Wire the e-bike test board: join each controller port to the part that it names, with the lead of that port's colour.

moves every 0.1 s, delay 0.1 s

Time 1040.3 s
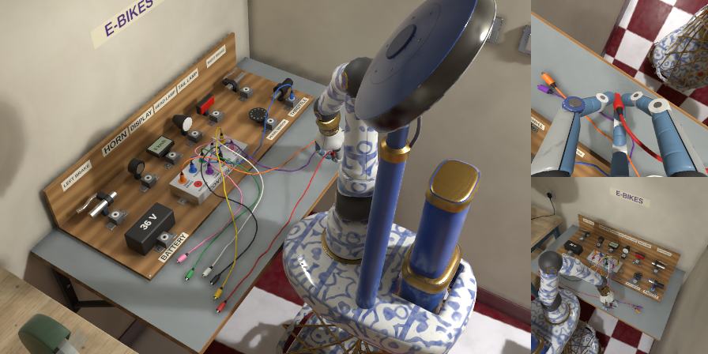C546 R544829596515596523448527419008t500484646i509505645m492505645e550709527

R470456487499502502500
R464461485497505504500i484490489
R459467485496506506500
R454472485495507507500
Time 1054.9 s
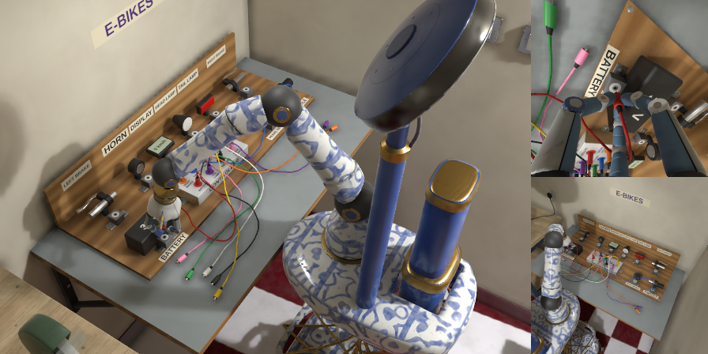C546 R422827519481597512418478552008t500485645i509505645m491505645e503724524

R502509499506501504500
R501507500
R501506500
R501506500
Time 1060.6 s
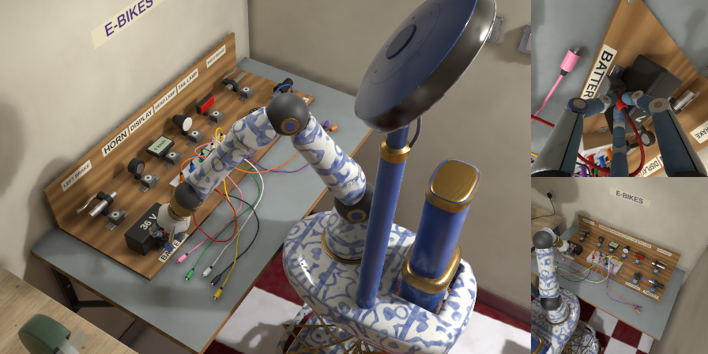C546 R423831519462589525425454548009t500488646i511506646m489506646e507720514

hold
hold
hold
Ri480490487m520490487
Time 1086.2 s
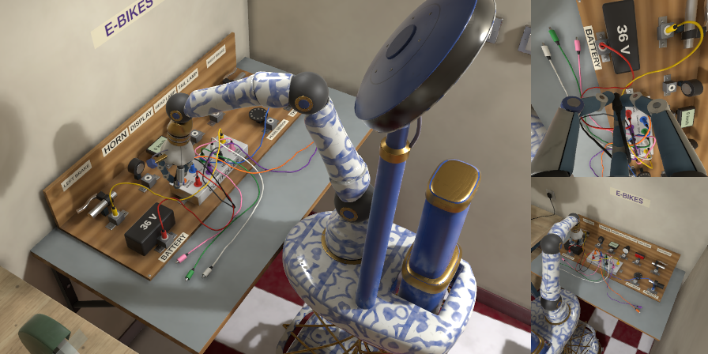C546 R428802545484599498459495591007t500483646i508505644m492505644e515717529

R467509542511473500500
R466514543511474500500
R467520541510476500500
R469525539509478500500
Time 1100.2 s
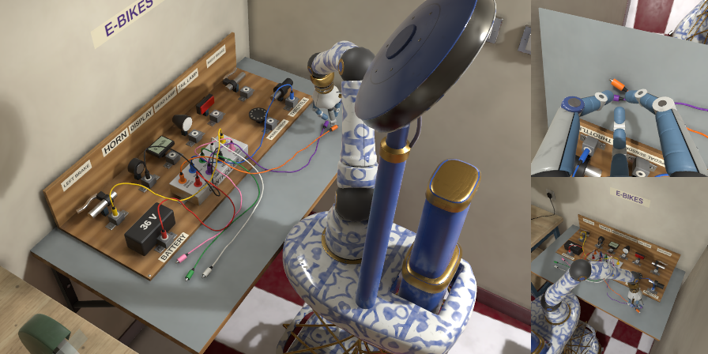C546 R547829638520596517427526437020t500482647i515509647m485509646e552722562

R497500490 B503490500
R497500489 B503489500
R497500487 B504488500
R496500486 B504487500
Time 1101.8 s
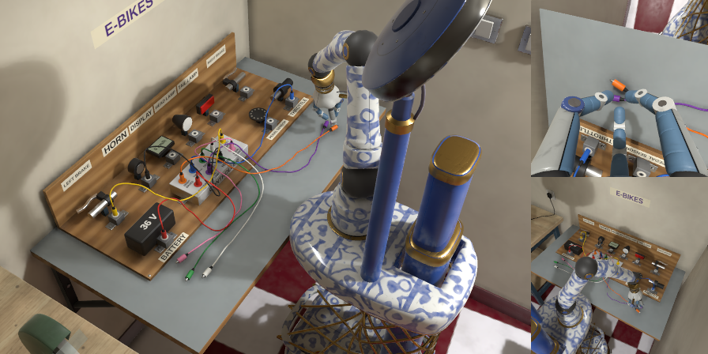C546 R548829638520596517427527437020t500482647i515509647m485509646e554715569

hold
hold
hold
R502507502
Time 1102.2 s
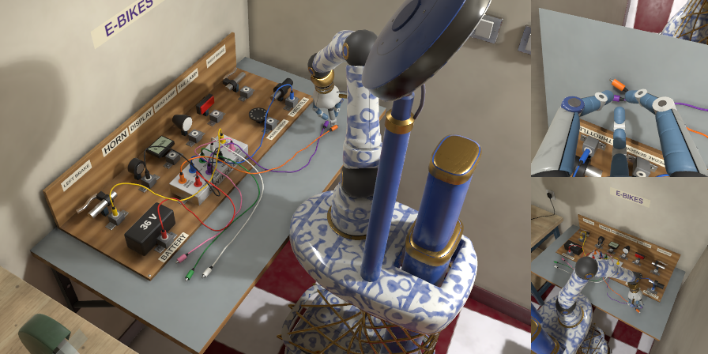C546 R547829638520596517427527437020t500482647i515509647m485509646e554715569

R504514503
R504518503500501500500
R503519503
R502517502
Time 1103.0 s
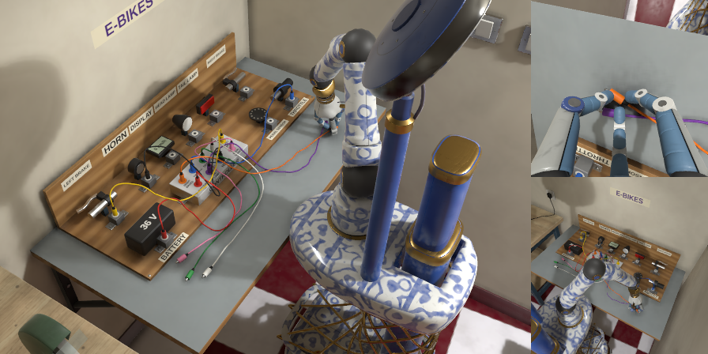C546 R549841640521596517426527438020t500481647i515509647m485509646e553720577

R503505503
R504505503
R504503503
hold
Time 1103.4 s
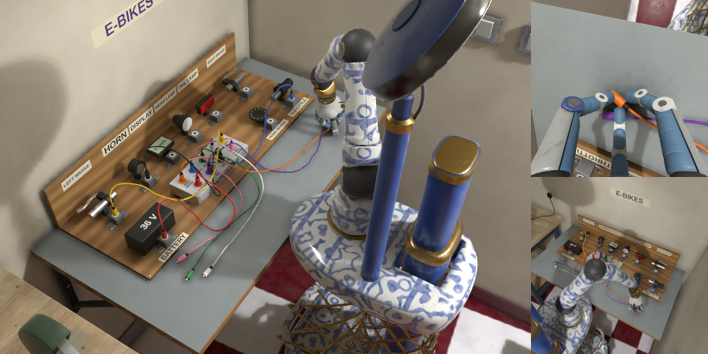C546 R551841641521596517427527438019t500483646i515509647m485509646e553720578

hold
hold
Rt500497501
Ri499499500
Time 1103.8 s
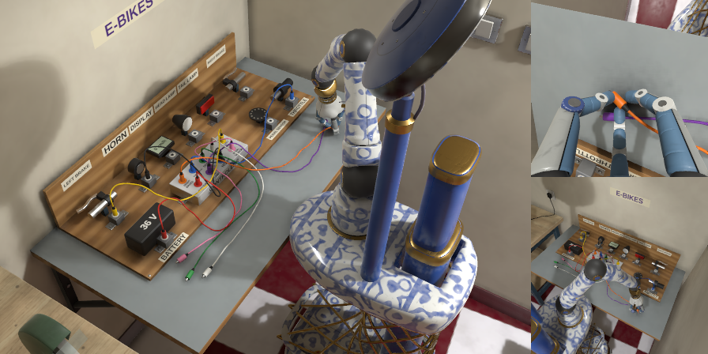C546 R551842641521596517427527438019t500483646i515509647m485509646e553720578

Rt500498501i495497500m504498500
R500502500
Rt500499501i495497500m504498500
Ri499499500m501500500
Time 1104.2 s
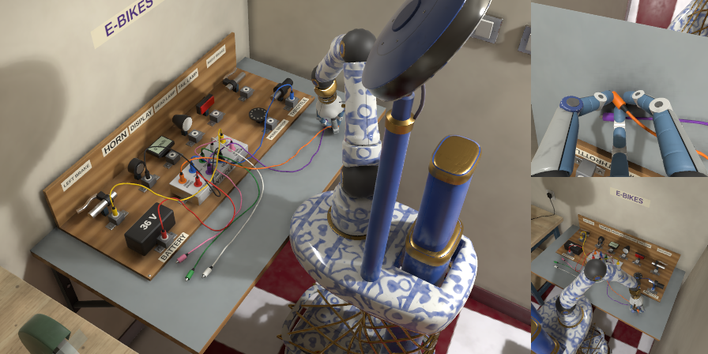C546 R551842641521596517427527438015t500481646i512507648m487507647e553720578

Rt500503499i494497497m505497498
Rt500505498i492496495m507496496
R500501500
R500500500t500505498m507496496
R500499500t500506498i491495495m508495495
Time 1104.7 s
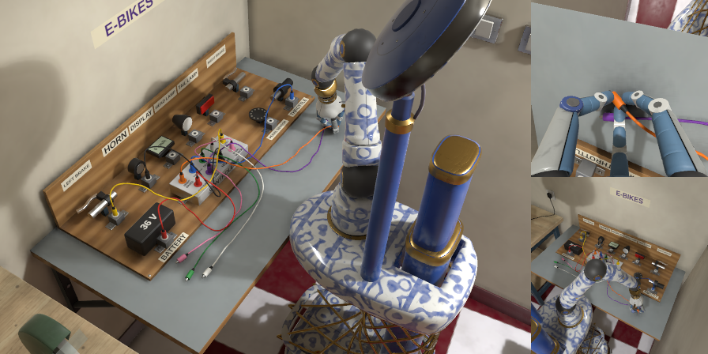C546 R551842641521596517427527438014t500482646i511506647m488507646e554720578

Rt500507498m509495495
Rt500508497i489494494m510494495
hold
R500500500
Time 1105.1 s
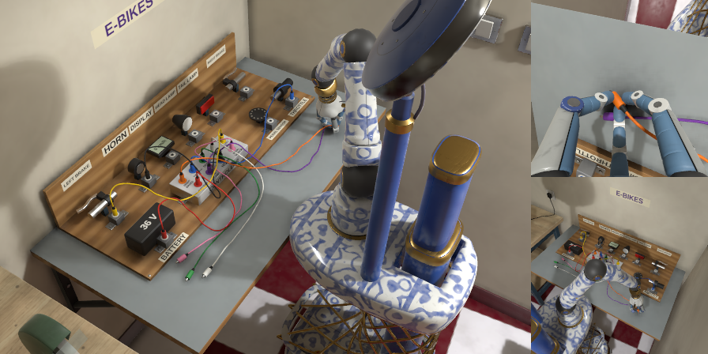C546 R551841641521596517426527438013t500482646i511506646m489506646e554720578

R500498500t500508496i489494493m511494494
R500496500
R500495500
R500496500t500508497i493495496m508494495
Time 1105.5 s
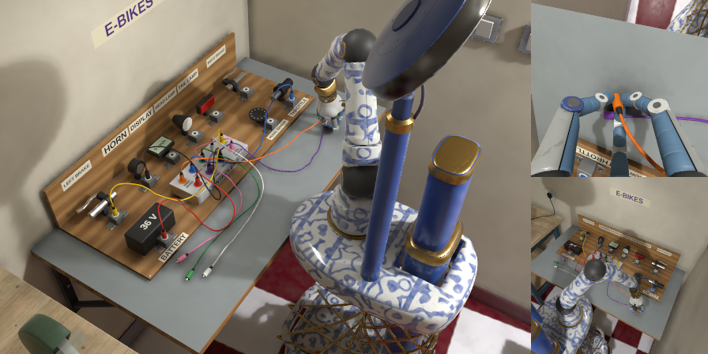C546 R551840641521596517426527438009t500483645i508505645m490506645e554720577

hold
hold
hold
Rt500508496i494494496
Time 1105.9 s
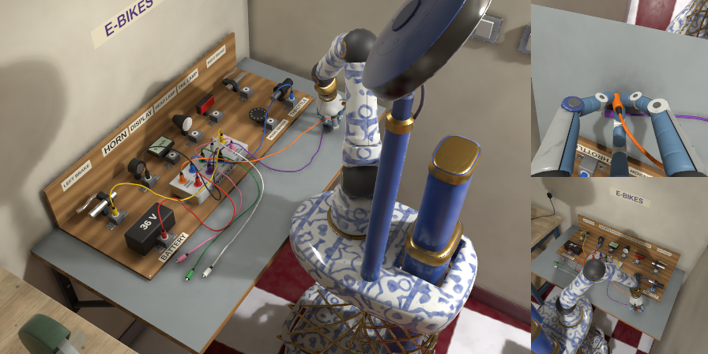C546 R551839641521596517426527438009t500483646i508505645m490506645e554719577

hold
hold
hold
R498486500
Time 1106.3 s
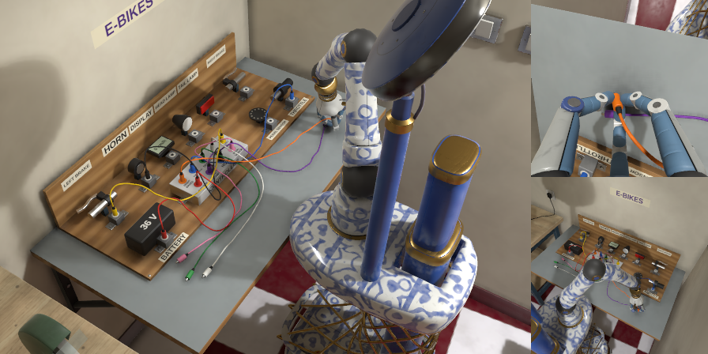C546 R551840641521596517426527438009t500483646i508505645m490505645e554719577

R495471500t500513493i489491493m513490491
R489460501500501500500t500516492i486490491m515489489
R482455504500502501500
R475454508501507504500t500516491i486490490m515489489
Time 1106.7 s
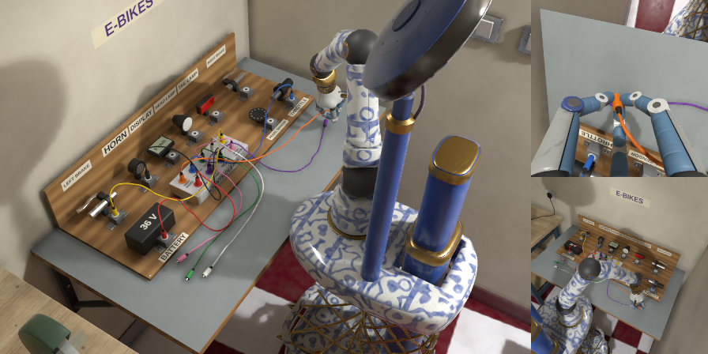C546 R547826641521596517426527439008t500483645i508504645m491505645e554715568

R470457511502514506500
R464464516502518509500
R461470520502520510500
R459476524501522511500m515488489
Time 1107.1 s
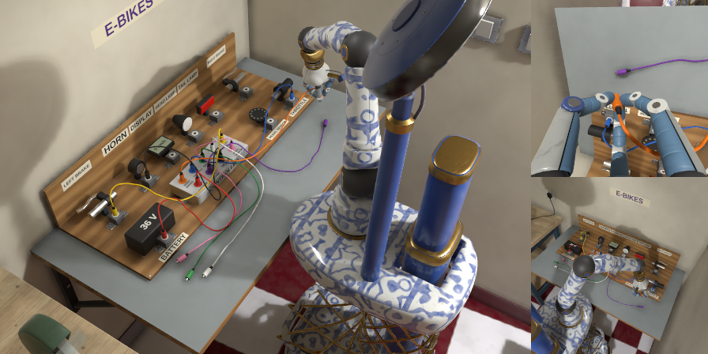C546 R533809647514598516412520456008t500484645i508504645m491505645e552715568

R457481526501524512500i487489491
R457488529500525512500
R457493531500525512500
R458498532500525512500
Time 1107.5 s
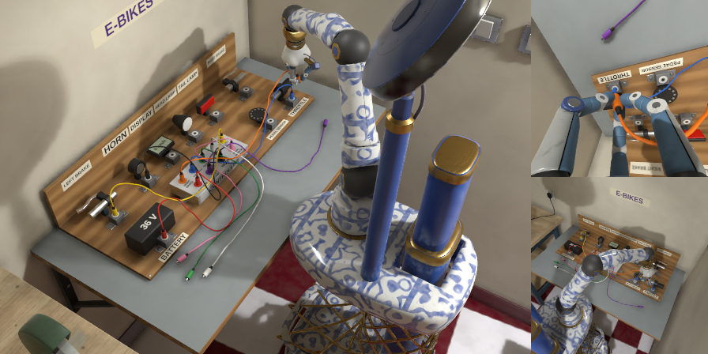C546 R514802659503599513400504491008t500484645i508504645m491505645e545722580

R458502533499525512500
R458509533498524512500
R458515532498523511500
R461521530498521510500t500515493i482490488m517490488
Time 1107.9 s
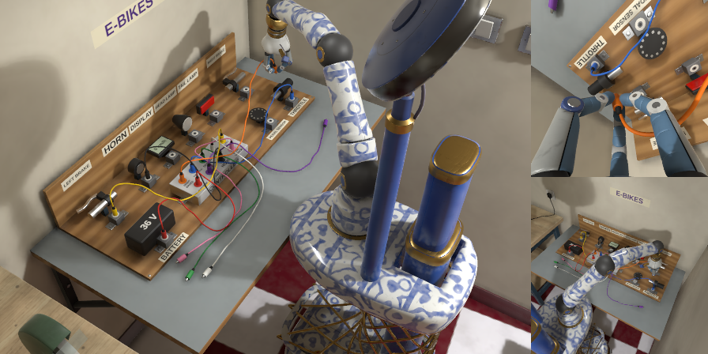C546 R496804673492599511405489528008t500483645i508504645m491505645e536737594

R463527528497518509500
R467535525498514507500
R471540520499509504500
R480536513500504502500
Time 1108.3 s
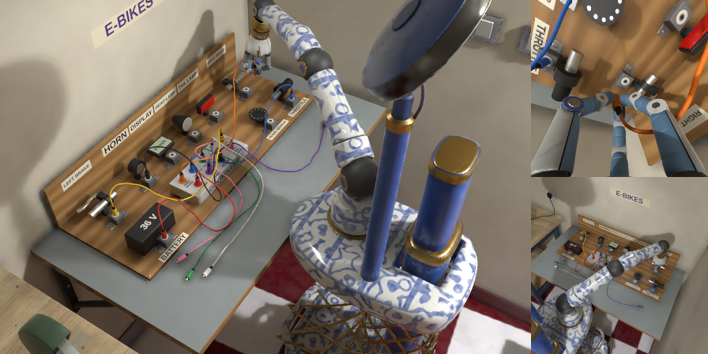C546 R480816683484598509416481551008t500483646i507504645m491505645e526761606

R489529507
R496515503
hold
hold
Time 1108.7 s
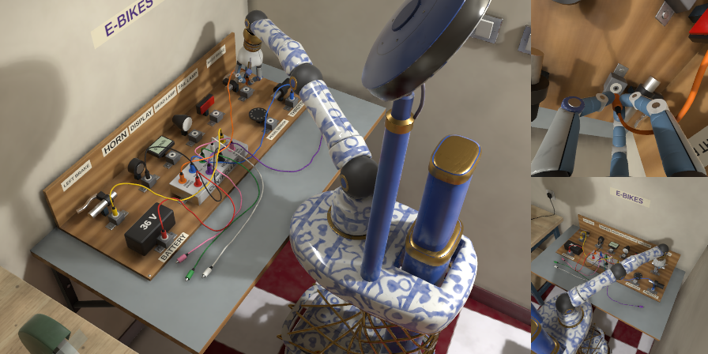C546 R476827686483598510417480553008t500483646i507504645m491505645e524768607

hold
hold
hold
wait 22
R499503500
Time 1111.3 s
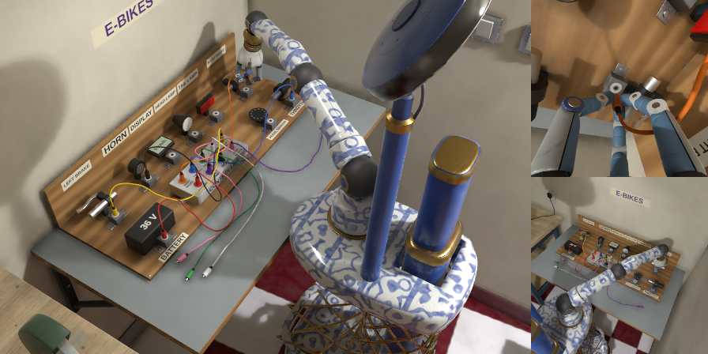C546 R476826686483598510417480553008t500483646i507504645m491505645e524767607

R498506501
R498507501501501501500
R499507500
R500505499
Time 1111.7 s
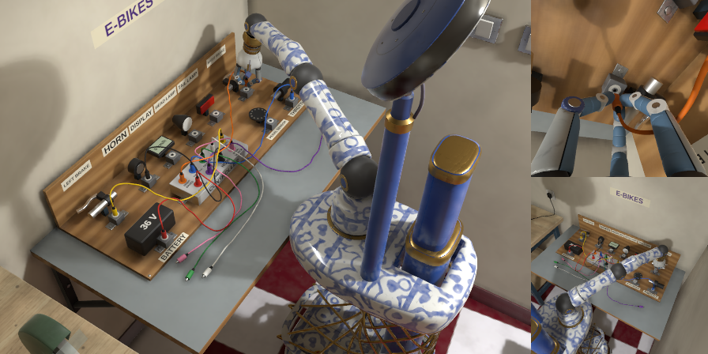C546 R475829686482598511418479553008t500483646i507504645m491505645e524767607

R500505500
R500505500
R500505500
R500505501
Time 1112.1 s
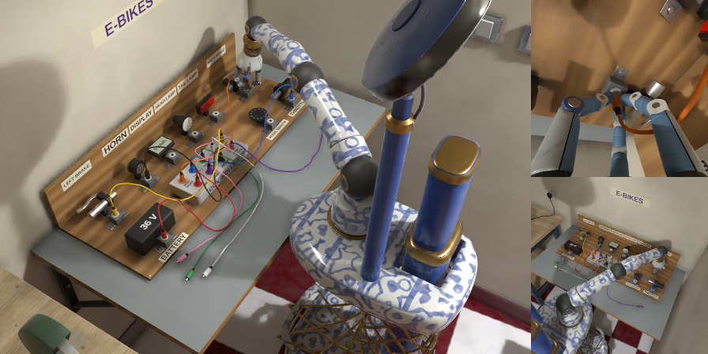C546 R475831686482598511418479553008t500483646i507504644m491505645e524766607

hold
hold
R500507501t500518490i479488484m521488485
R500511501t500522487i475485479m525485480
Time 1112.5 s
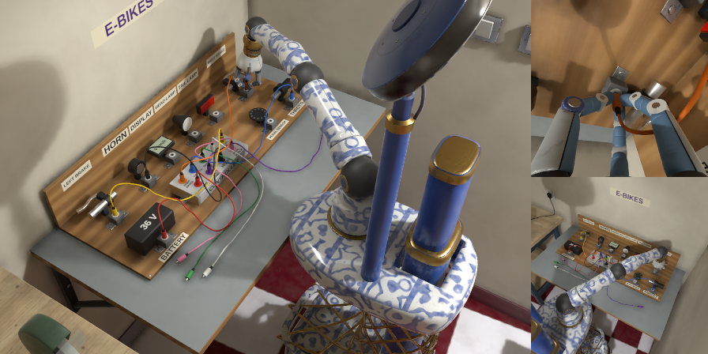C546 R475832686482598511418479553007t500484645i507504644m491505644e524767607

R500514501t500523487i474485479m526485479
R500515501
R500515501
hold
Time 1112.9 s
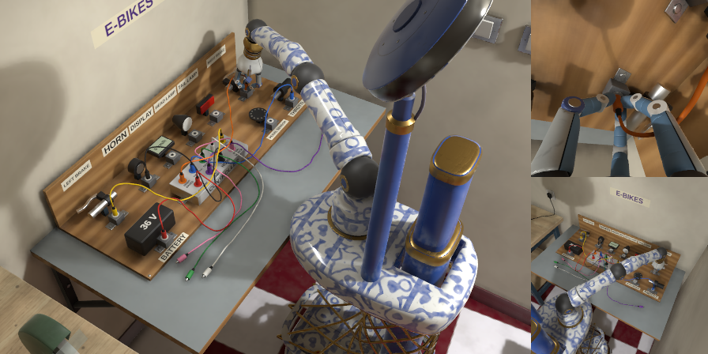C546 R476833686482598511418479553006t500485644i506507644m492507644e524766607

hold
R500505501t500520489
R500500501t500515493i483487487m518487487
R500500500t500505499i498495497m504495497
R501498499t500498502i509502502m493502502
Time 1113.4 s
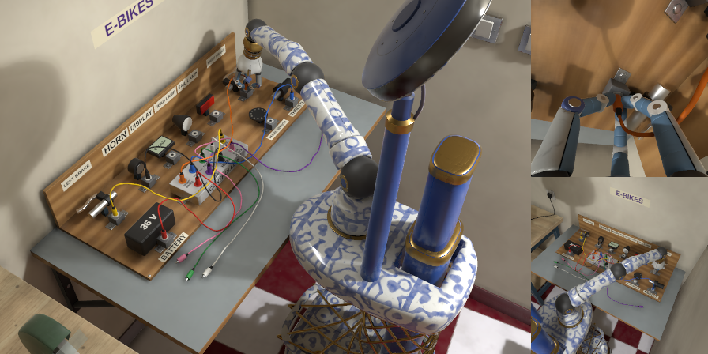C546 R475833686482598511418479553007t500484645i506507644m492506644e524766607

R502486497t500497501i510503502m492503502
R503472492t500497501i510502502m492502502
R503459480i507502501
R502456468i505502501m499500500
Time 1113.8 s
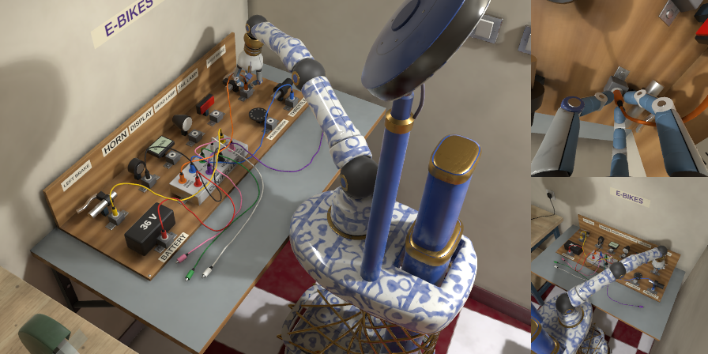C546 R476825683482598511418479553021t500481647i516509646m484509646e527755603

R500461457498503500500t500501500i501501501
R497469450497506500500t500501500i498500500m501500500
R495477445495509501500e511457465
R494483442494512501500i498499499e510464466
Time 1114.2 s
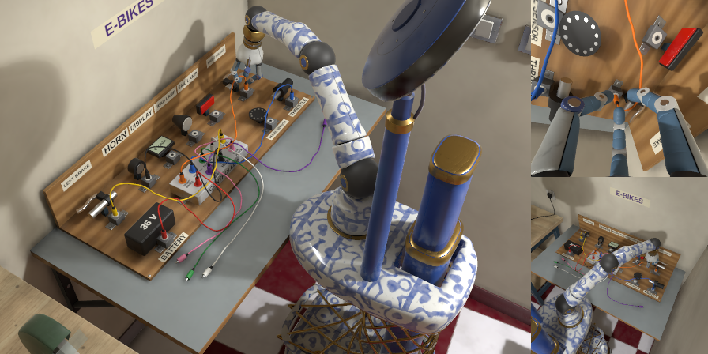C546 R475810664482598510422479558022t500482647i518510647m484509647e531733588

R494488442493514500500
R493491441493515500500
R493493441492516501500i499500500
R493495441492517501500
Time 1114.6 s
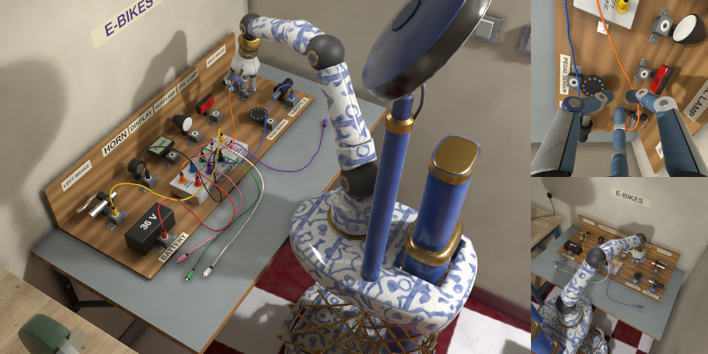C546 R473805639483598506436484575021t500482647i517509646m484509647e534721572

R493497441492517500500
R493498441491518499500
R493498441491519499500
R492499441491519499500
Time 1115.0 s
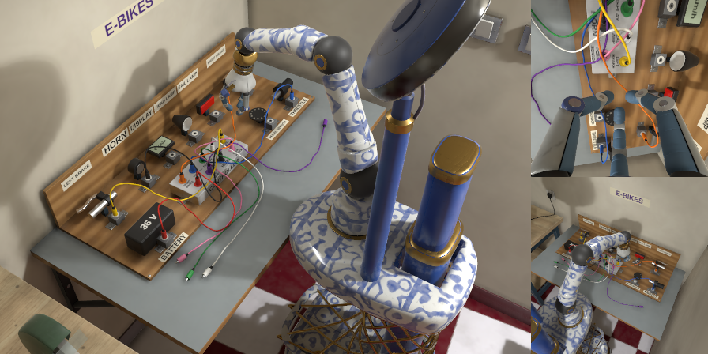C546 R470803614483599499458493590021t500482647i516509646m484509647e537714559

R492501441491519499500
R493502441491520499500
R493502441492520498500
R492503441492519498500
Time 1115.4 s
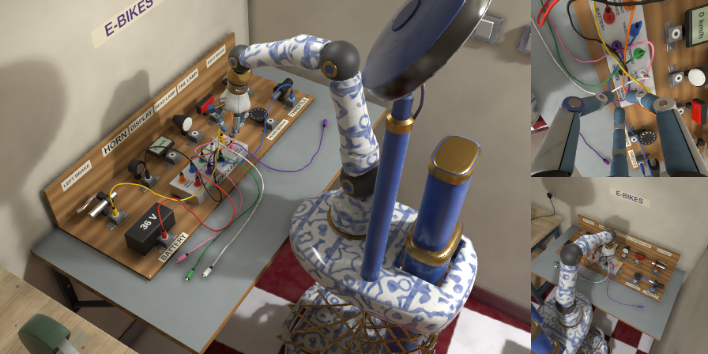C546 R467804588484598493486505599021t500482647i516509646m484509647e540711548

R492505441492518498500
R493506442492518497500
R493506442492518497500
R493507442492518497500
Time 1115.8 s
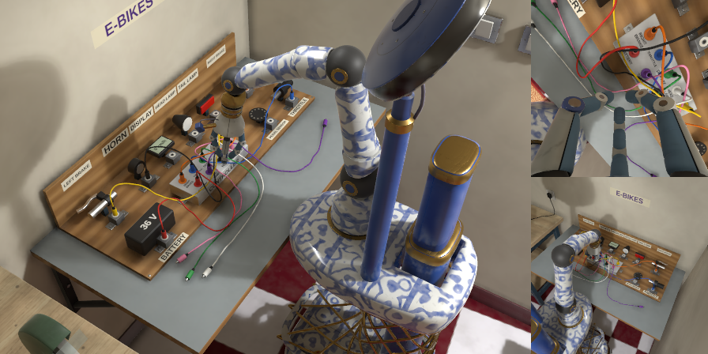C546 R463806562485598487514515598021t500482647i516509646m484509647e542709542

R493509442492517497500
R493510442493515497500
R493512443494514498500
R494514443494514497500
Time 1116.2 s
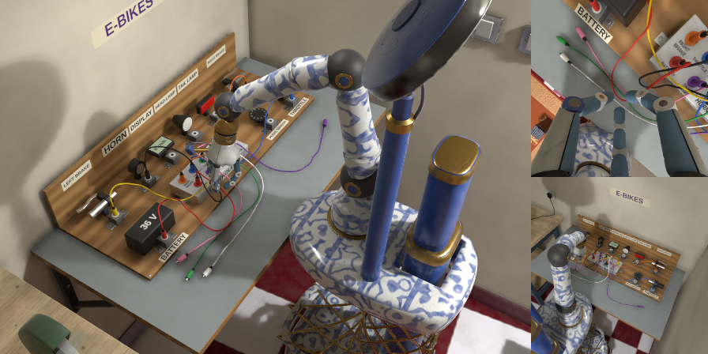C546 R460810537486597481538523590021t500482647i516509646m484509647e540709539

R493516444495512497500
R493518445496509498500
R494523446497506499500
R494527451
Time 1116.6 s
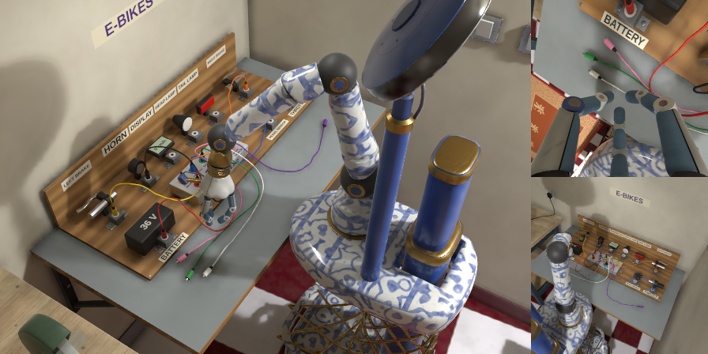C546 R457817512487597478553526581021t500482647i516509646m484509647e532712537

R495527464499500501500
R497524479
R499514492
R500505498
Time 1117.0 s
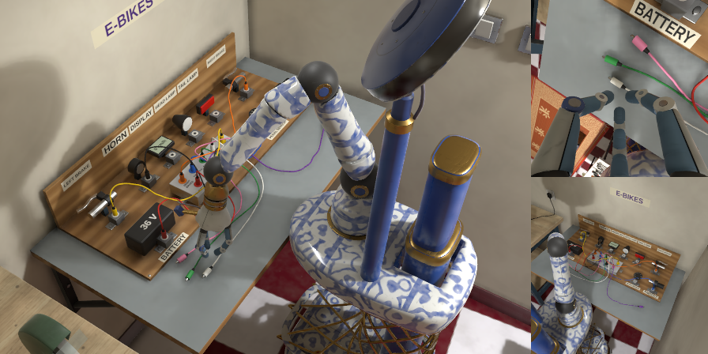C546 R456828499486596477554527580021t500482647i516509646m484509647e523715535

hold
hold
hold
hold
R498507498
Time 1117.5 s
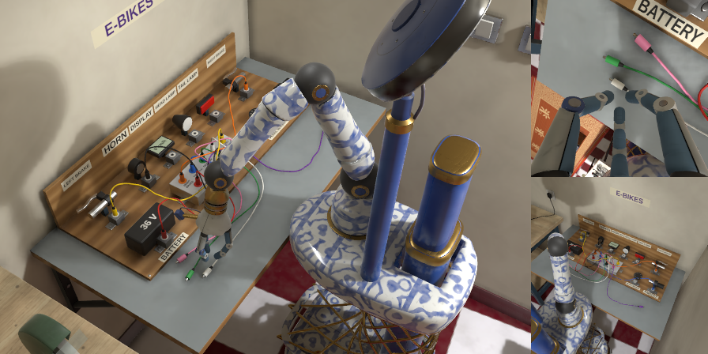C546 R456829498486596477553527580021t500482647i516509646m484509647e523715535

R496514496
R496519495
R497520496500501500500
R498518498
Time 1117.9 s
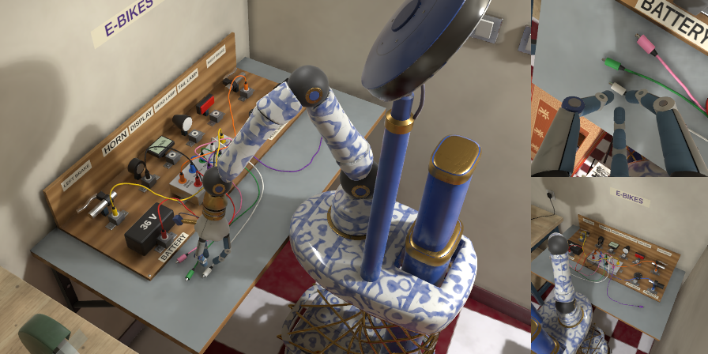C546 R454835497486596477554527580021t500482647i516509646m484509647e516718534

R499514499
R500510500
R500508500
R499504498
